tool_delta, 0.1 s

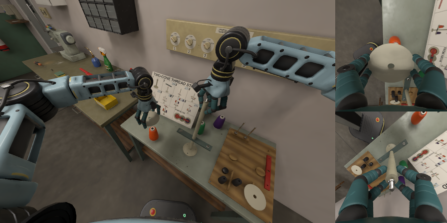R 160 311 307, 0 100 -1, -34 1 94, 17, tips 18 -15 131, 19 18 131, -19 14 131, -19 -14 131. L -92 438 362, 0 100 0, 57 0 82, 86, tips 19 51 132, 19 -51 132, -19 -52 132, -19 51 132. Base. Camera 675, 0 74 68, 100 0 0

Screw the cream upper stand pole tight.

R504489501500500572490t500505498i500488496m500492497r500508497 L500500500500500500485t499485501i502521500m502526500r502478500 B500500500
